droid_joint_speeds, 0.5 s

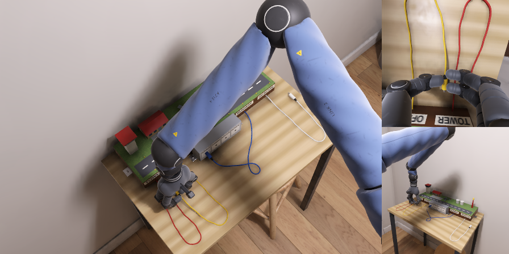R joints -44 124 15 114 -50 8 96, 624 -543 19, 1 -1 -100, 79 62 0, 4, tips 0 -15 159, 15 10 160, -15 13 160. Torso joints 632. Base. Camera 482 -32 1384, 6 -49 -87, -100 3 -8

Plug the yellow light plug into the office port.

[0.49, -0.26, -0.31, 0.15, -0.22, -0.02, -0.17, 1.00, 0.000, 0.000, 0.000, 0.000, 0.000, 0.000, 0.000, 0.000, 0.000, 0.000, 0.000, 0.000, 0.000]
